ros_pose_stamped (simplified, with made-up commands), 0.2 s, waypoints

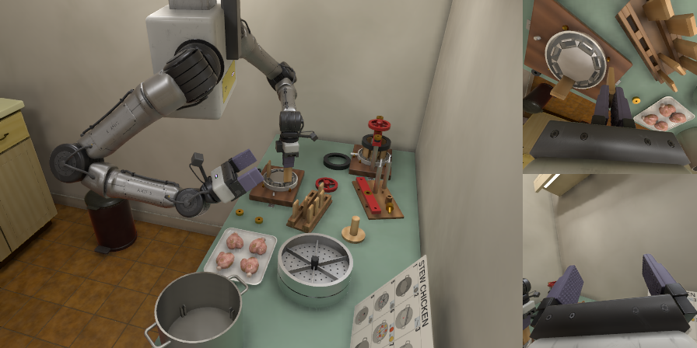R 199 -324 1256, 82 28 49, 28 -96 9, 94. L 272 146 987, 0 0 -100, 27 -96 0, 8. Base. Camera 308 -1129 1757, -9 84 -54, 99 11 0
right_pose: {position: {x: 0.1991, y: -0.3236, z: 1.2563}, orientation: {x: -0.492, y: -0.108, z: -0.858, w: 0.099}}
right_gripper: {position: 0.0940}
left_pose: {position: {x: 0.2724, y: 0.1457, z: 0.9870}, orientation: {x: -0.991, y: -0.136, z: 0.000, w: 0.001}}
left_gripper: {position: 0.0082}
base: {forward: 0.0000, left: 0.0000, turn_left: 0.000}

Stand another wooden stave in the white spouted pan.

right_pose: {position: {x: 0.1991, y: -0.3236, z: 1.2564}, orientation: {x: -0.492, y: -0.107, z: -0.858, w: 0.099}}
left_pose: {position: {x: 0.2580, y: 0.1546, z: 0.9860}, orientation: {x: -0.998, y: -0.058, z: 0.000, w: 0.001}}
left_gripper: {position: 0.0002}
